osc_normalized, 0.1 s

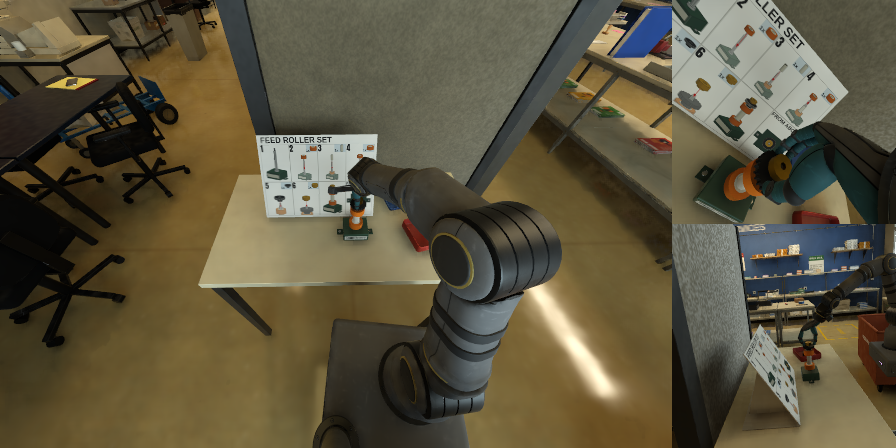R 510 146 993, -1 0 -100, 100 -5 -1, 35, tips 12 15 104, 20 62 105, 5 63 105. Base. Camera 14 166 1510, 61 6 -79, 10 -100 0

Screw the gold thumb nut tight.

[-0.001, 0.004, -0.004, 0.009, 0.005, 0.229, 0.13, 0.000, 0.000, 0.000, 0.000, 0.000, 0.000, 0.000, 0.000, 0.000, 0.000, 0.000, 0.000]
